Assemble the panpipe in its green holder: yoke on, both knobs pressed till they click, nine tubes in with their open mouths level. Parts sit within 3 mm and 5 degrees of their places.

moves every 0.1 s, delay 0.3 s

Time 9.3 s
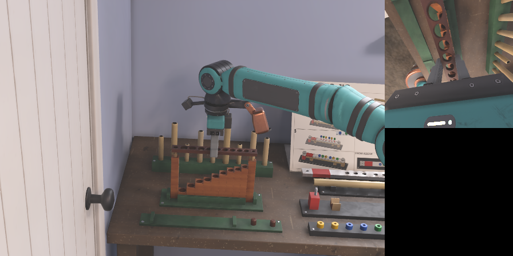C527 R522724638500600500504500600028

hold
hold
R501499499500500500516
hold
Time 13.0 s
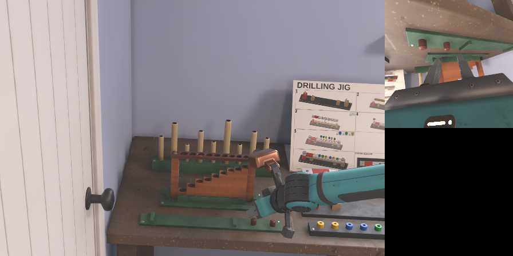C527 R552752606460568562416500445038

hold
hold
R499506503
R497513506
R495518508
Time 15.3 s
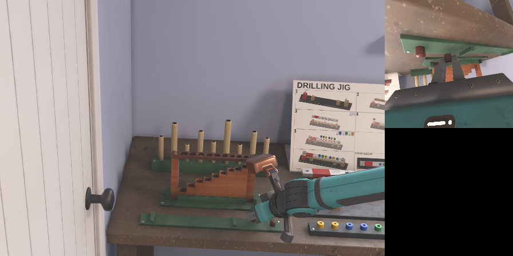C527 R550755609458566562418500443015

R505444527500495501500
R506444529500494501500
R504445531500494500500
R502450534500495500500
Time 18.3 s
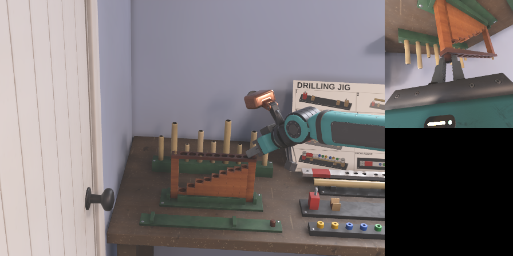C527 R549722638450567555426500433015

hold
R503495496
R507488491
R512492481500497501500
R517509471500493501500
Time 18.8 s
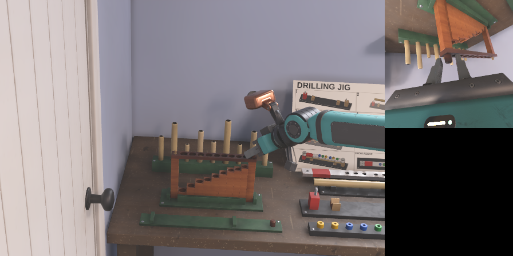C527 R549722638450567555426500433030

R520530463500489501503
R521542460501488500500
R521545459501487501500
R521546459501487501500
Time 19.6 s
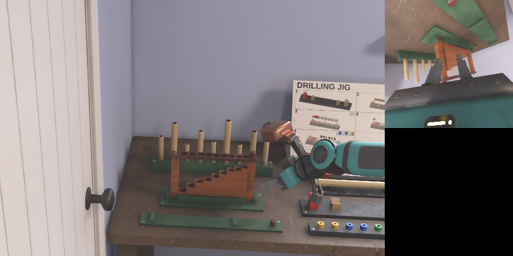C527 R560739617439565545441500419033

R508516484500495500500
R504508493
R502502497
hold
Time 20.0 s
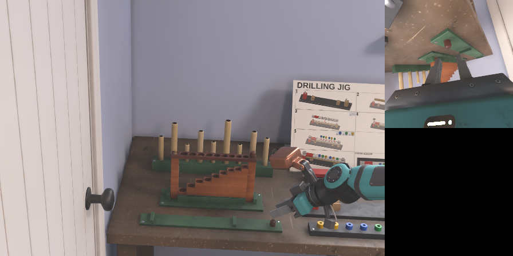C527 R565752606434565538451500413033

hold
R501499500
hold
hold
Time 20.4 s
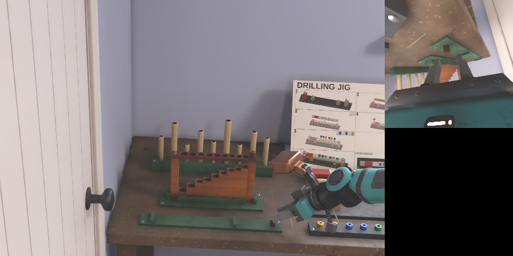C527 R566753605433565537452500412036

hold
R497506502
R494513503
R492517505
R493515504
R496509503
hold
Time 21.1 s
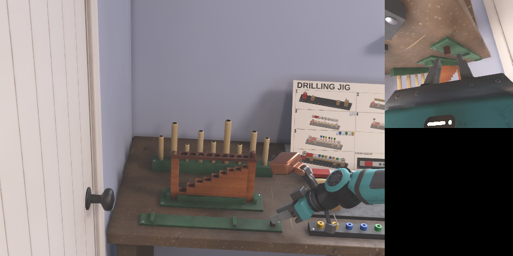C527 R565755605433565537452500412036

hold
R501499499
hold
R501499499500500501464
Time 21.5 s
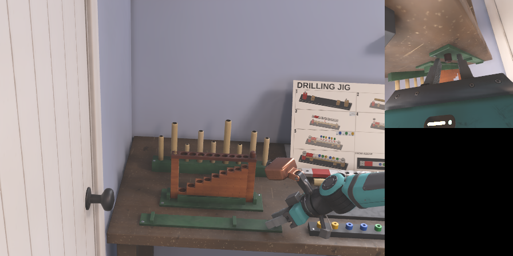C527 R563759607433565537452500412036

hold
hold
hold
hold
hold
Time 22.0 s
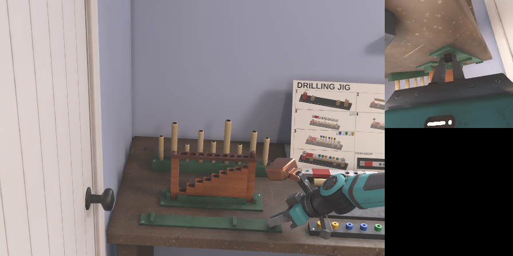C527 R563759607433564537452500412015

R500489500
R498478501
R490465505
R479459510500501500500
R466460516500502500500
R456465519500503500500
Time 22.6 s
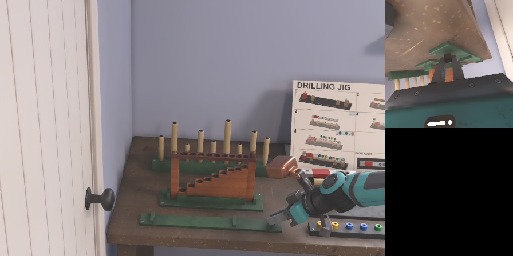C527 R563757607433565537452500412015

R451468522500504500500
R450469522500504501500
R450468522500503501500
R450469522500503501500
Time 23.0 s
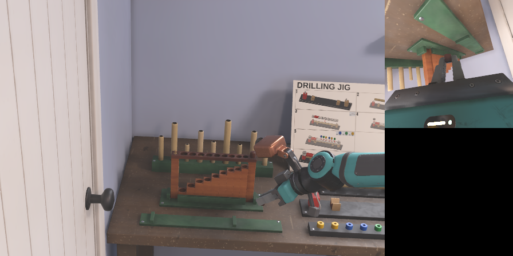C527 R552743612434565538450500413015

R450469523501503501500
R450469523501504501500
R450468522501504501500
R450468522500504500500
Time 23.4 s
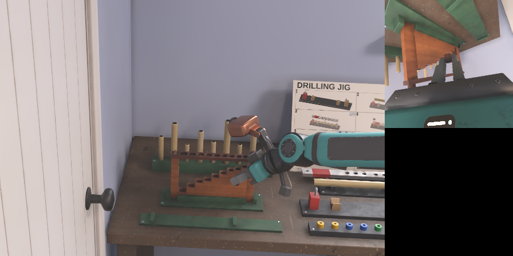C527 R534733620436565540446500416015

R450471522500503500500
R450474523500503501500
R450481523
R454489523501501501500
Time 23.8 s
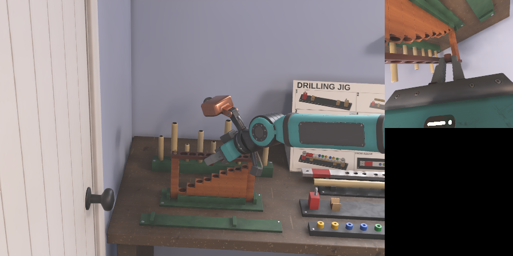C527 R516722628438565544442500418015

R466501517
R479508510
R492507503
hold
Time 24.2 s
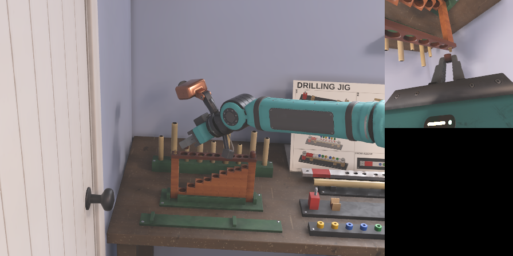C527 R498715637439565545440499420015

hold
hold
R501504499
R501509499
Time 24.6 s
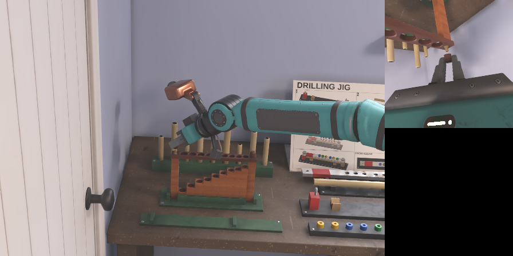C527 R493718640439565545440500420015

R501512498
R501511499
R501509499
R501508499
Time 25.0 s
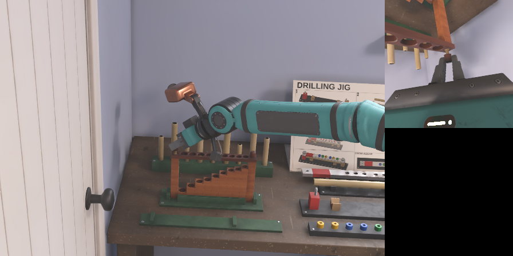C527 R493720640439565545440500420015

hold
R501507499499500498500
R501504499
R501500499
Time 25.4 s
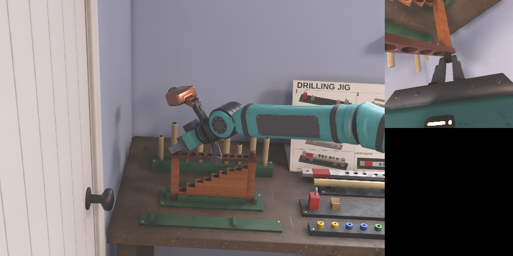C527 R493722640438563546440500420015

hold
hold
hold
R501499499500500500515
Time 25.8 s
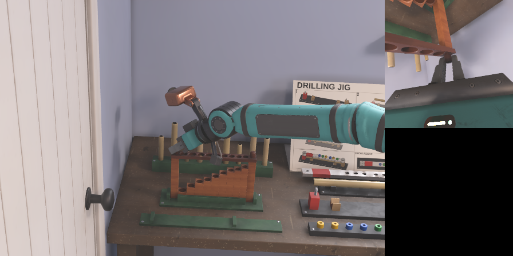C527 R493722640439564546440500420015

hold
hold
hold
R502497499
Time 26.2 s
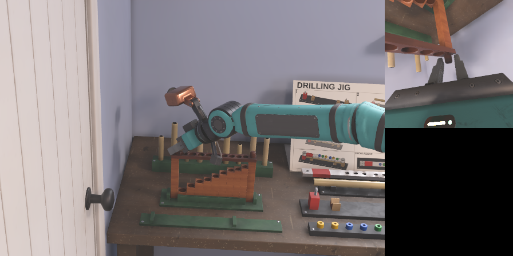C527 R493722640439565545440500420030

R506490498
R512481498
R523474508500497500503
R532472522500495500504
R539474535500493500500
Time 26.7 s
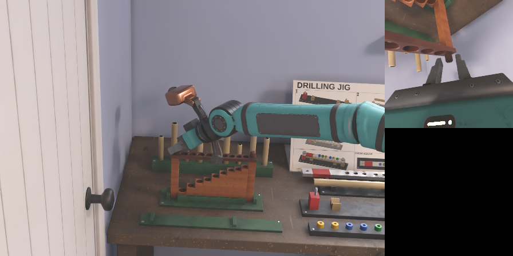C527 R494721640439565545440500420030

R541476541500493500500
R542481543500493500500
R543486544500493500500
R544493544500492500500
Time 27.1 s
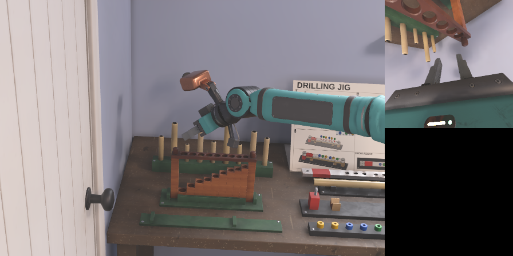C527 R505712648436565541445500416034

R545498544500492500503
R544502545500492500500
R542507543500493500500
R531517538500494500500
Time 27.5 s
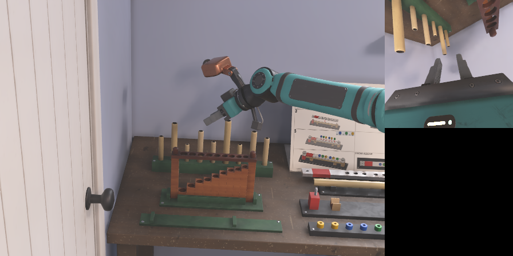C527 R520708664433565535454499411034

R519524530501495500500
R505525519
R497522510
R495512502
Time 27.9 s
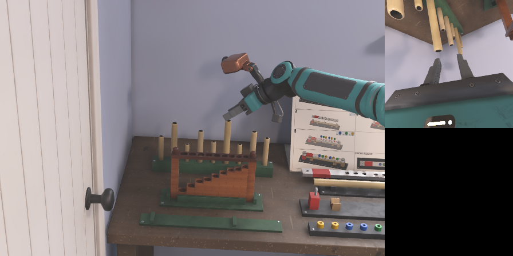C527 R534712679430565529462499408037

hold
hold
hold
hold
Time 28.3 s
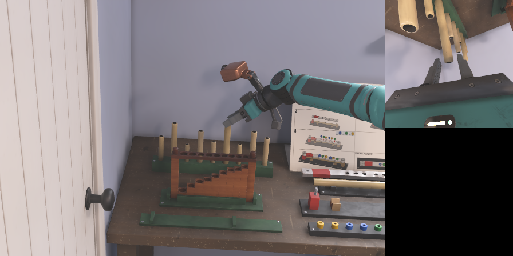C527 R533720683429565528463500407037

R500498499500500500463
hold
hold
hold
hold
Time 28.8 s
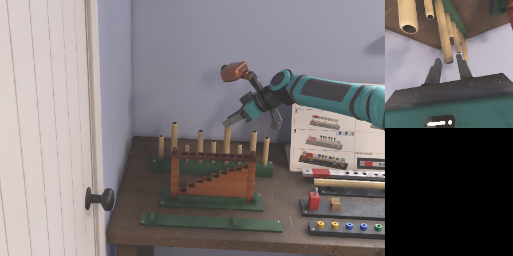C527 R533720683429565528463500407023

hold
R501487499
R500474499
R498458497
R494451492
R483451481
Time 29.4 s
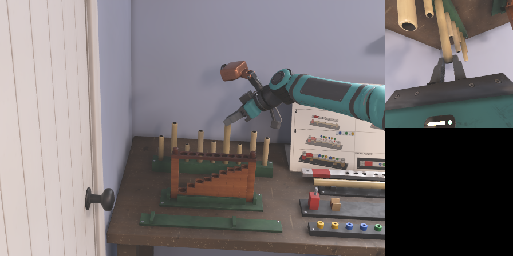C527 R533718683429565528463500407019

R472456468
R463461460
R460464456
R459465456
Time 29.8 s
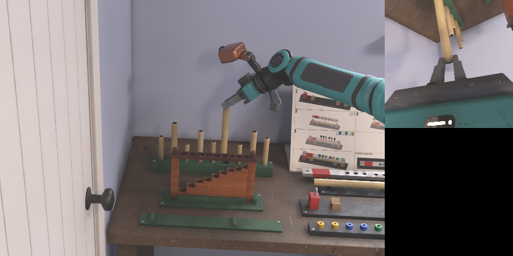C527 R529702680430565528463500407019

R459466456
R459465456
R461466456
R468472452
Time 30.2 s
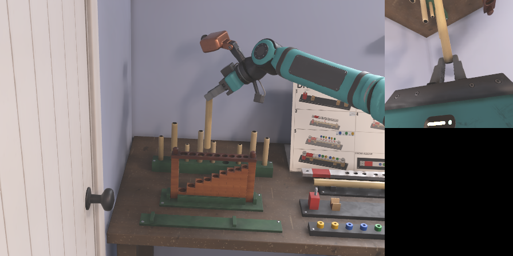C527 R515690665430565528463500407019

R477481450
R488492457
R495501470
R499505485
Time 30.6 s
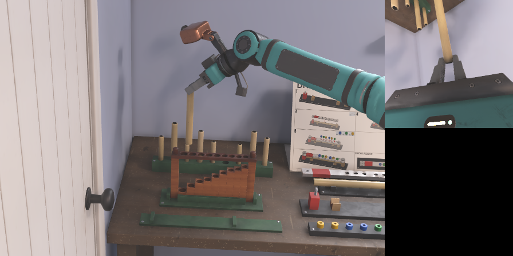C527 R501679649430565528463500407019

hold
hold
hold
R501504499
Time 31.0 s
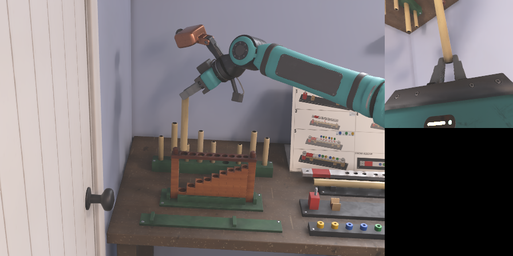C527 R499679639429565528463500407019

R501511499
R501518499
R501521499
R501526499
R501530499
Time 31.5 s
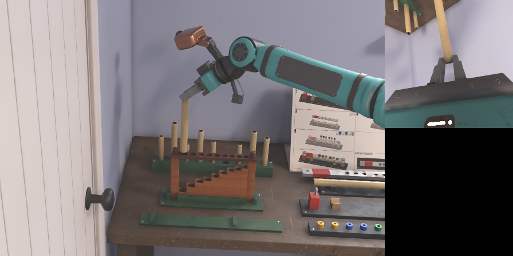C527 R499681639429565528463500407019

R501533499
R501533499
R501533499
R501533498
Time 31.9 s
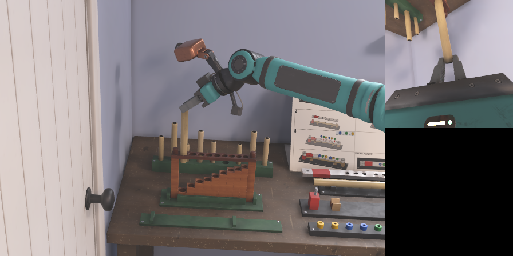C527 R499690639429565528463500407019

R500532498
R501531498
R501527499
R501523499
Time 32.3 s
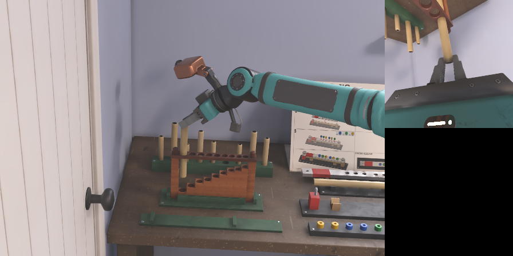C527 R499703639429565528463500407019

R501518499
R501515499
R501509499
hold
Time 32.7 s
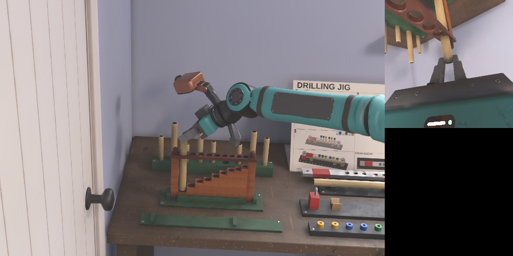C527 R499713639429565528463500407019

hold
hold
R500500499500500500510
R500500499500500500509
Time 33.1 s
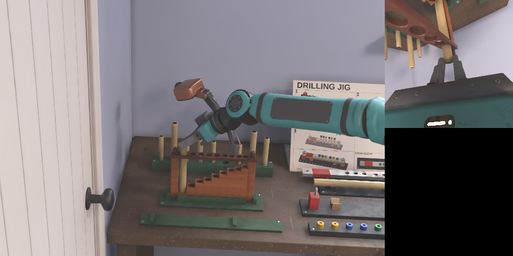C527 R499718639429565528463500407019

hold
R501498498
R501492498
R501483499
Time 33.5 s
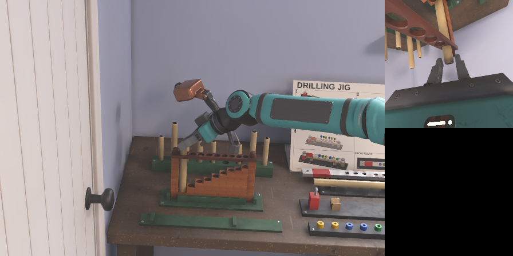C527 R499718639429565528463500407028

R500479509
R499481525500500500503
R497490542500500501500
R495498553
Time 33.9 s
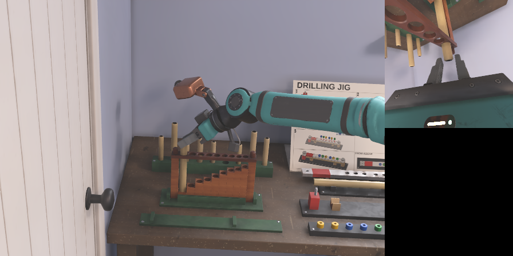C527 R499715639429565528463500407028

R495503558501501502500
R495505558
R495505558502500502504
R495506557501500502500
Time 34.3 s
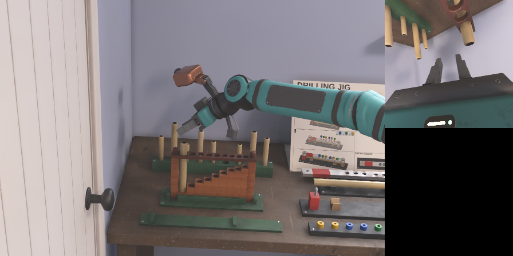C527 R498712654429564528463499407031

R493511550501500502500
R490518538
R488521523501500501500
R489520512
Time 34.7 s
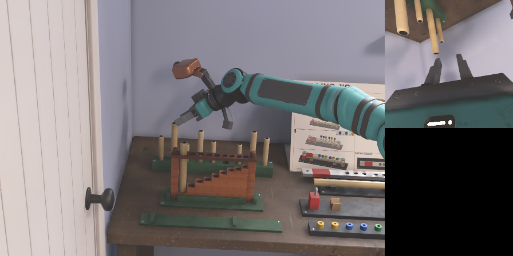C527 R496715675428563529463500407035

R493514505
R497507501
hold
hold
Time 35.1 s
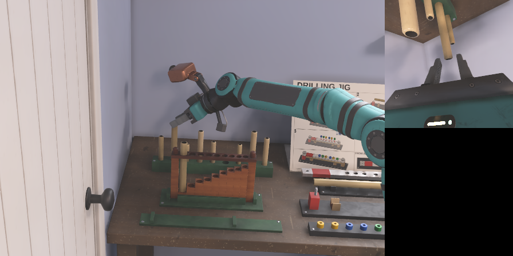C527 R492723684427562529463500407035

hold
hold
R501498499500500500465
hold
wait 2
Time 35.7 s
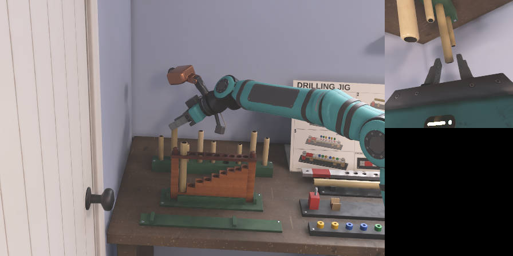C527 R491724685427562529463500407035

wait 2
R500488498
R501477498
R501462497
R503454494
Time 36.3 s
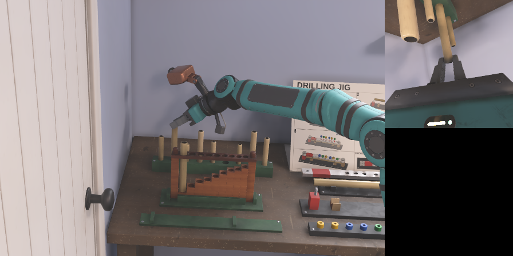C527 R491724685427562529463500407018

R507452482
R513455469
R518458458
R520460453
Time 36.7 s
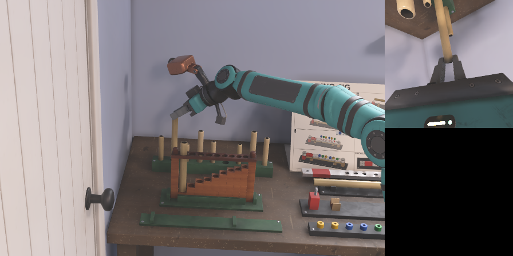C527 R491714684427562529463500407018

R520463451
R520463451
R520463451
R519464451
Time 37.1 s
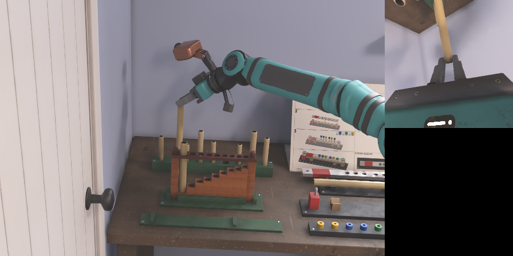C527 R496699671427562529463500407018

R515473450
R510483451
R504495460
R501503473
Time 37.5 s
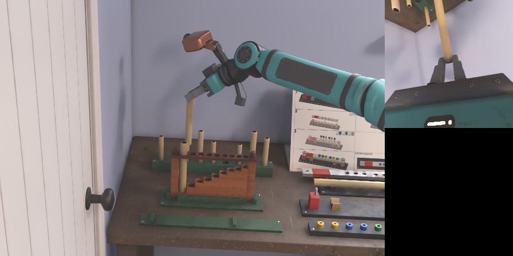C527 R503686654427562529463500407018

R500505487
hold
R501499498
hold
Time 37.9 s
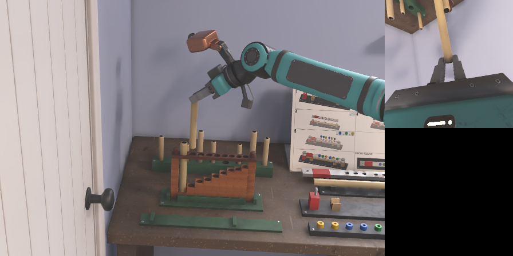C527 R505683640427562529463500407018

hold
hold
R501504499
R502511499
R502519499
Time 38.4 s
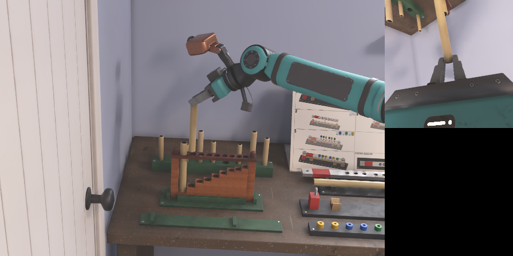C527 R505684639427562529463500407018

R501523498
R501528498
R500531498
R501534499
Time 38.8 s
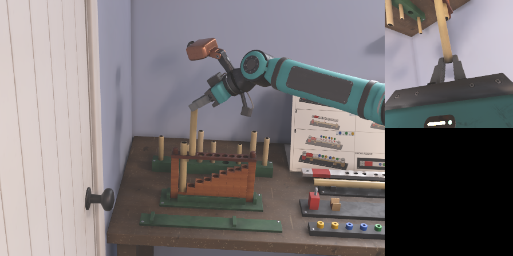C527 R505689639427562529463500407018

R501534499
R501534499
R501533498
R501529499
